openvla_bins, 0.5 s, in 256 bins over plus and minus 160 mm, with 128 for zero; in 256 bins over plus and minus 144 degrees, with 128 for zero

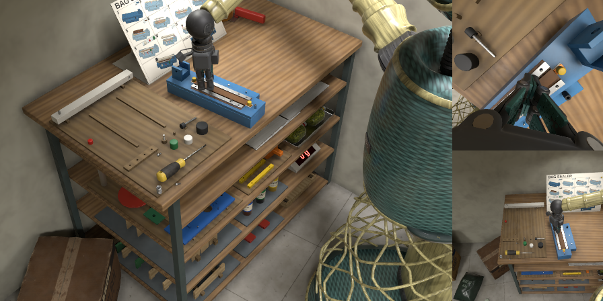R -67 -216 1922, 5 71 70, 10 -70 71, 0. Base. Camera 1276, 0 -71 -70

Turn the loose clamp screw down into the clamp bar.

128 130 126 128 140 141 0 128 128 128
